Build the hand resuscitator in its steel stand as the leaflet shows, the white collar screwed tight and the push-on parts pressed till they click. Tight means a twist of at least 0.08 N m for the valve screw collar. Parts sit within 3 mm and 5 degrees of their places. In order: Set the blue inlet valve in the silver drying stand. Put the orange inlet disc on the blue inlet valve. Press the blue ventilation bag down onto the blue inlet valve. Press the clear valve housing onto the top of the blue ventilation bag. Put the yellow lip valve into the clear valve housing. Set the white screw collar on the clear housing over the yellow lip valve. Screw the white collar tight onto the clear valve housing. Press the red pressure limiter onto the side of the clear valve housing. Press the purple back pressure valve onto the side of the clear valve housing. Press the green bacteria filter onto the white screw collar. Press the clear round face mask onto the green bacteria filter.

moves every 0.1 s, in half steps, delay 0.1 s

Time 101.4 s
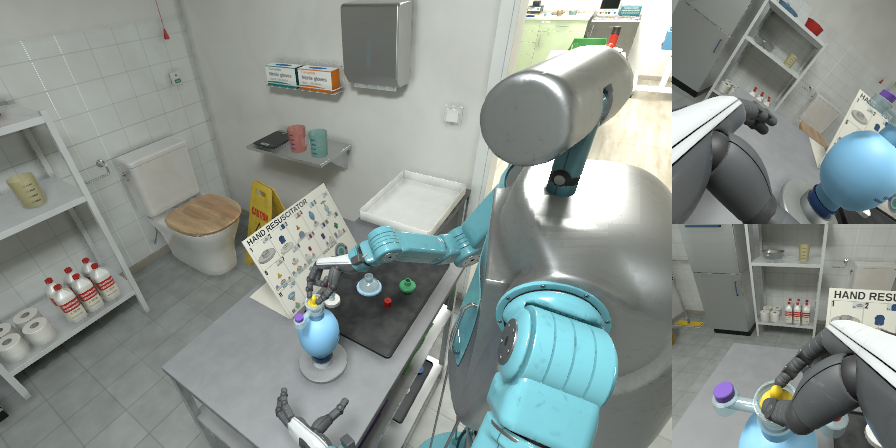C535 R474674411453575454428498570008t516532623i515565625m506545565e575669446 L472710368519517597598500481096t515525615i521381616m504380617e522659275

R509468511t500502500i501497499
R509472508t500508499i501491498m500499504
R505484504t500501500i500497500m500500502
hold
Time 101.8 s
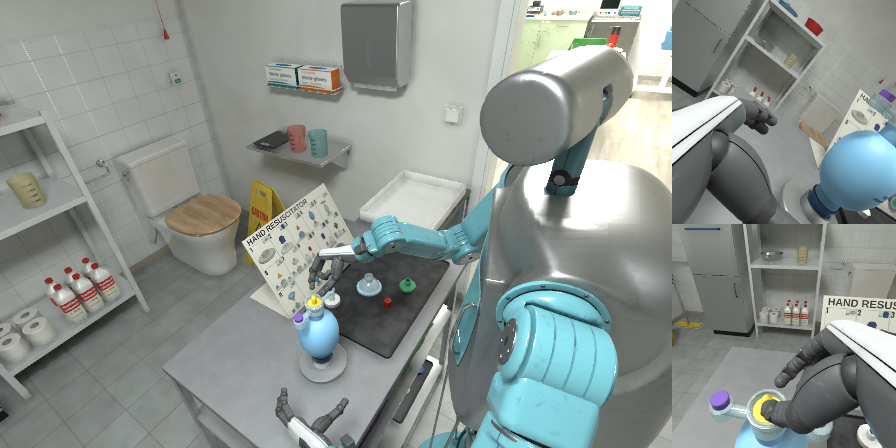C535 R476668413453575454428498570006t515532624i516562625m507543572e575668448 L472710368519517597598500481096t515525615i521381616m504380617e522659275

hold
R500498500t500499500
Ri500501500
R500500500t500496501i500506501m499500504
Rt500483502i501516502m499504521
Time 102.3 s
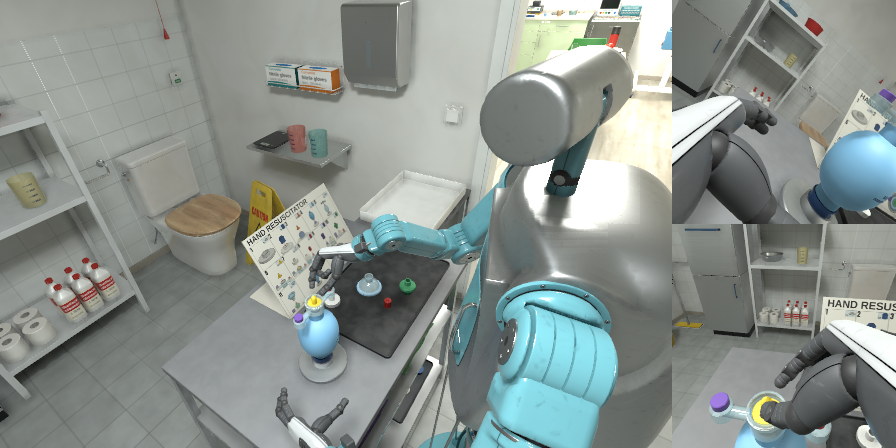C535 R476668413453575454428498570009t515529624i515564626m507543574e574668448 L472710368519517597598500481096t515525615i521381616m504380617e522659275

Rt500473502i504530501m498525543
Rt500466498i505529499m499549545
Rt500475497i505519498m500550527
Rt500485496i505512497m502532507
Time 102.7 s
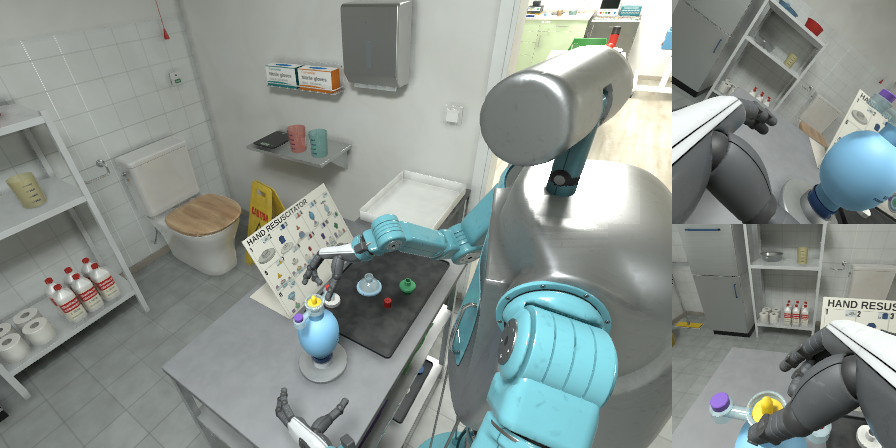C535 R476668413453575454428498570062t515503627i519593627m504567618e574668448 L472710368519517597598500481096t515525615i521381616m504380617e522659275

Ri504507498m502516500
Rm501511500
hold
R505506510504496498500 L499498510
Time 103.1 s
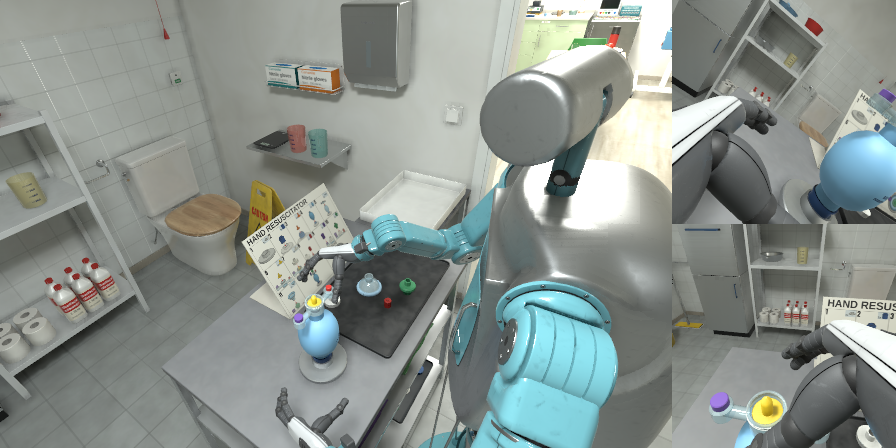C535 R476668413453575454428498570096t515488623i524605625m506604626e574668448 L472710368519517597598500481096t515525615i521381616m504380617e522659275

R515518526511486496500e520488544 L498492533
R524532542517476496500t500511502i500495501m500496500e535480567 L497486558
R531544550520470496500i500489501m500490500 L497482577
R531552553521468494500t500510501i500489500m500489499 L495480585
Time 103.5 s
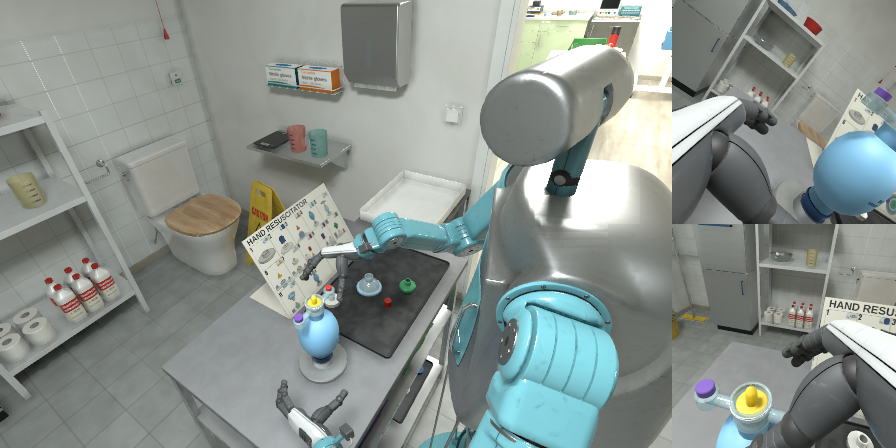C535 R479672418459579455422494562096t515490623i524604625m506605626e578665456 L471708374519517597598500481096t515525615i521381616m504380617e521660278

R531554553521468494500t500506500i500492499m500489499 L494480587500502500500
R528554553521468494500t500505500i500499499m500495500 L495480585
R522554554521468494500i500499500 L498482582
R514554554521470494500t500511500i500495500m500496500 L501486572t500499500i500501500m500501500
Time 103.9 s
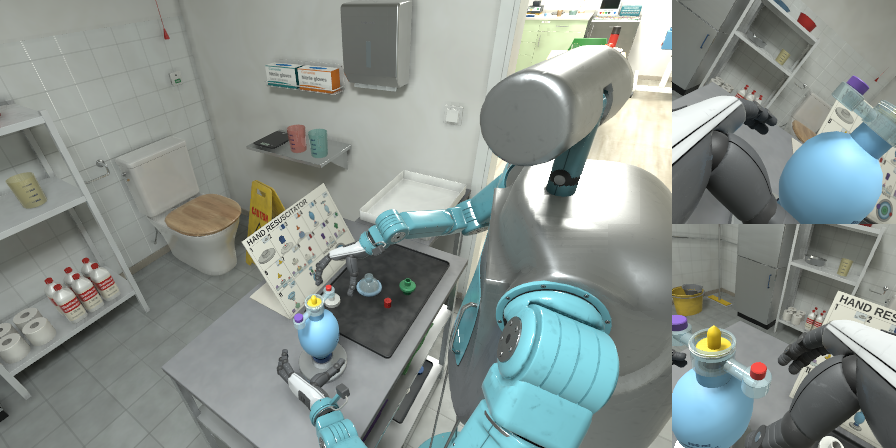C535 R487685431474589461408489538075t515502624i524592625m506592625e589657472 L471704395520517597598500480096t515525615i521381616m504380617e519665292

R505554555521470494500t500501500i500498500m500499500 L503490558
R500554555521468494500t500498500 L506498545t500499501i500501501
R494552556524468494500m500501500 L506500539t500496503i500503502m500502501
R487552558524470494500 L505500531t500498502m500504503
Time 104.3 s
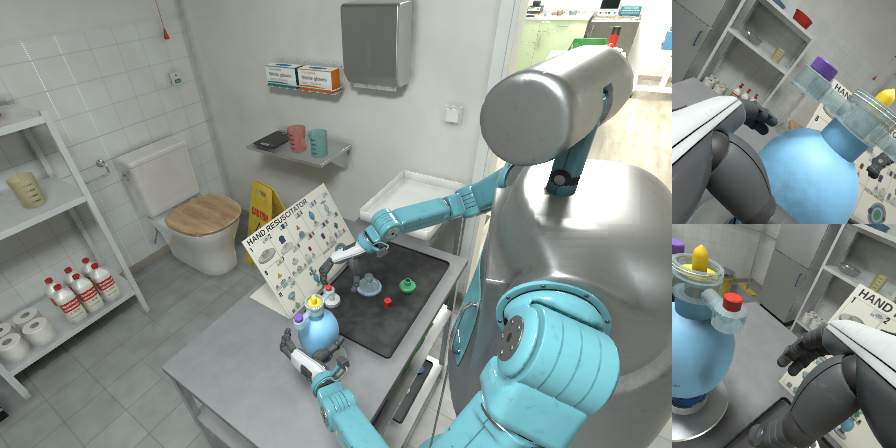C535 R488697444486595471402489514071t515505624i524590625m506590625e587649480 L471702407520517597598500480096t515524616i521382617m504381617e519667301

R482552558521470494500 Lt500496502i500505503m500504503
R476552558521468494500 Lt500497502m500504503
R473554556522468496500 L501500498i500503503m500504503
R473556556522470496500 Lt500498501i500504502m500504503
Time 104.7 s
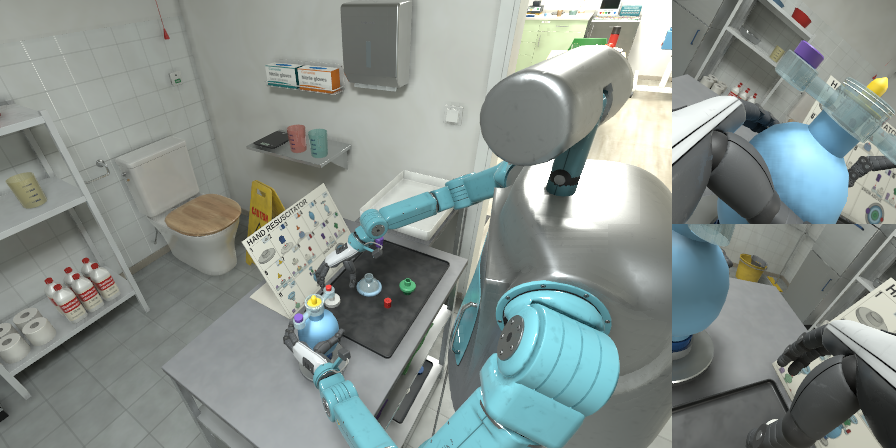C535 R485707455494598483401493492072t515503624i524590625m506591625e581645481 L472702410520517597598500480096t515520618i521387620m504386620e519667302

R474560552521470494500 Lt500498501i500506503m500505503
R478560544517474496500 Lt500497501i500506503m500505502
R486556528513484498500 Lt500496503m500506502
R494542516508492499500 Lt500496502i500504502m500505501
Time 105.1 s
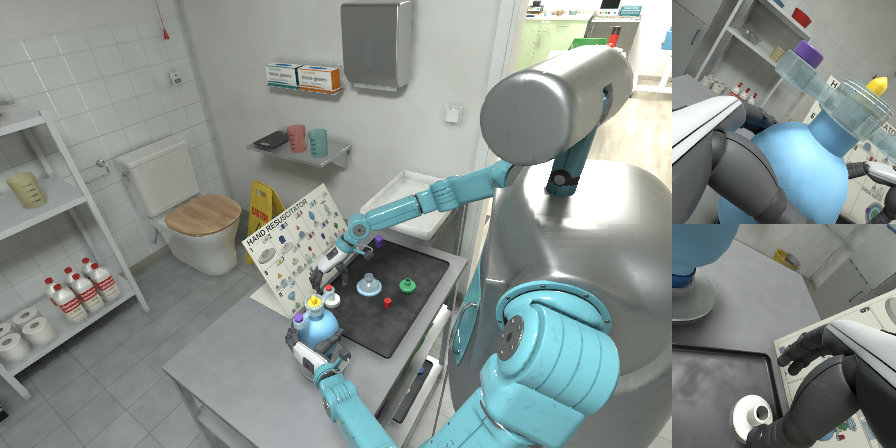C535 R480721467500600497405499470072t515503624i524590625m506591625e567646475 L472702410520517597598500480096t515517620i521393623m504392624e520667302

R499520507 Lt500495502i500504501m500504500
Lt500494502i500504501m500505500
Lt500501500i500504500m500501500
Lt500501500i500506501
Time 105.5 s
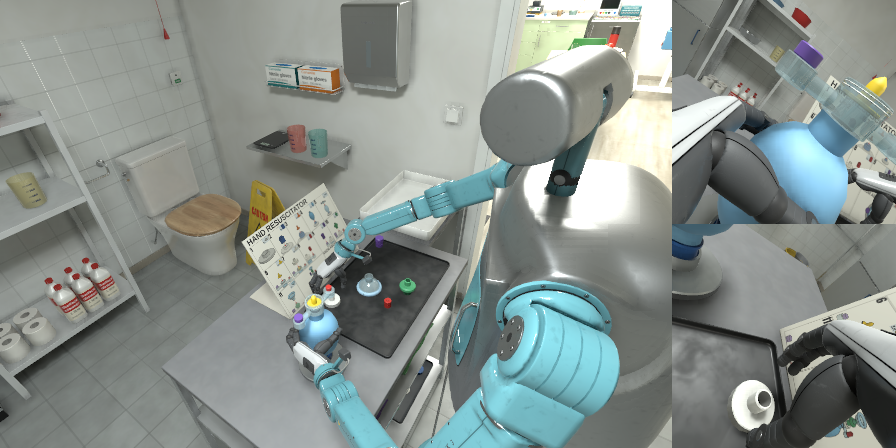C535 R479725469500600500405500468072t515503624i524590625m506591625e566647473 L472702410520517597598500480096t515513622i521398625m504396625e520667302

Lt500493502i500505501m500504501
Lt501477505i500511503m500508501
Lt501465505i499519503m500512501
Lt500465504i499523503m500514501
Lt500463504i499527501m500519500
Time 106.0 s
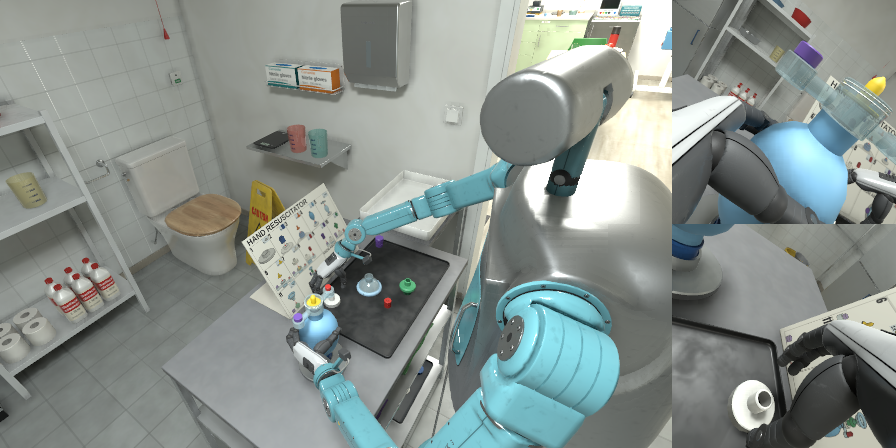C535 R479725468500600500405500468072t515503624i524590625m506591625e566647473 L472702410520517597598500480096t516511623i521399625m504396625e520667302

hold
hold
R498516499
R498530499t500503500i500497500m500497500
R500538497i500499500m500499500
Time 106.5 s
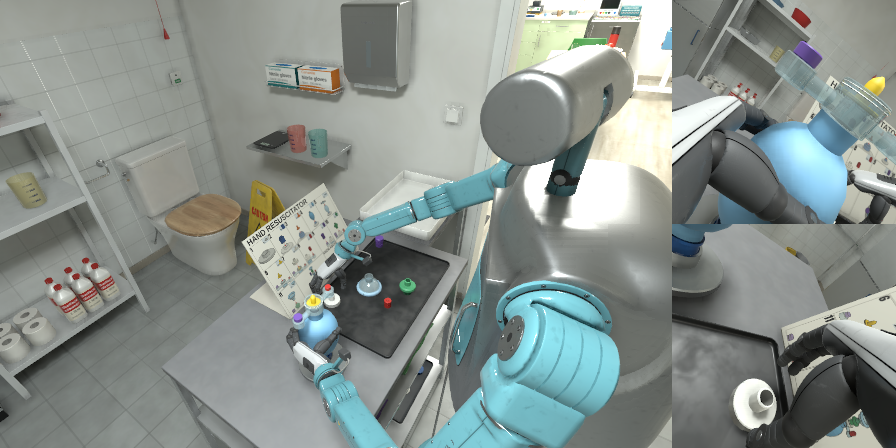C535 R479727468500600500405500468072t515504624i524590625m506590625e565647473 L472702410520517597598500480096t516511623i521400625m504397625e520667302

R500536500t500507500i500497500m500497500
R500532500t501500500i500499500m501500500
R500526500t500504500i500497500m500497500
R500516500t500499500i500499500
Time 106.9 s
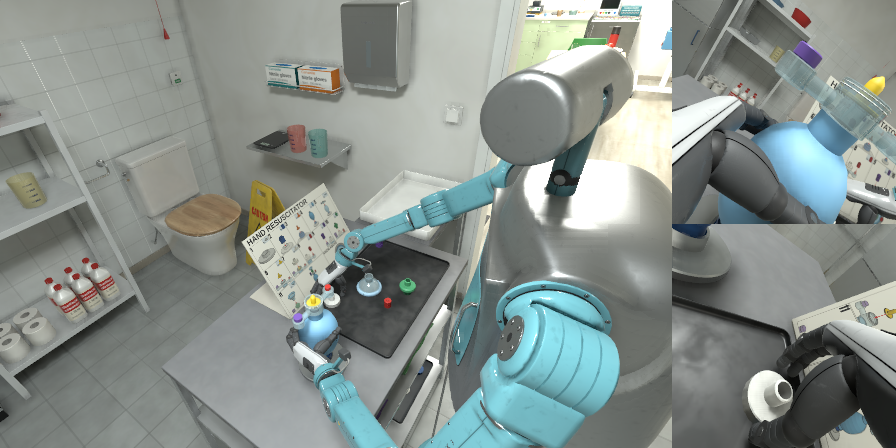C535 R479734468500600500405500467065t515508624i524587625m507588625e562650467 L472702410520517597598500480096t516511623i521400625m504397625e520667302

Rt500504500i500498500 Lt499463504
Rt500499500i500499500
Rt500502500i500497500m500497500
Rt500504500i500495500m500495500
Ri500495500m500495500
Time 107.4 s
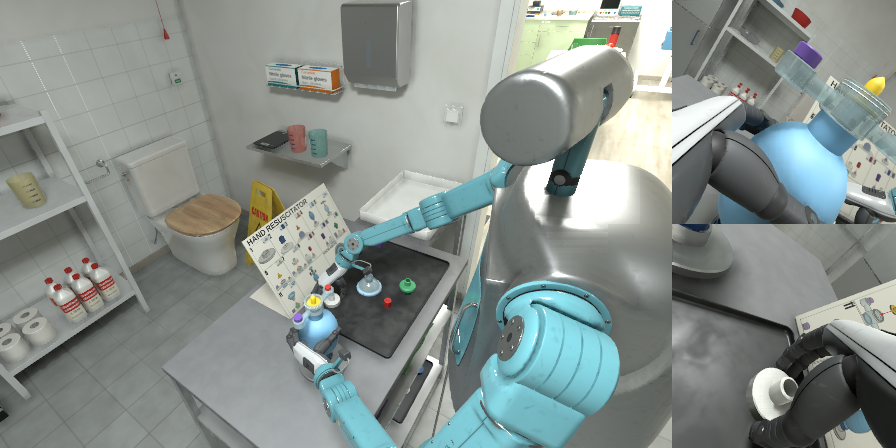C535 R479735468500600500405500468061t515509624i524585625m506585625e561651465 L472702410520517597598500480096t516511623i521400625m504397625e520667302

Rt500504500i500495500m500495500
Rt500504500i500495500m500495500
Rt500499500i500499500m500495500
Rt500502500m500499500
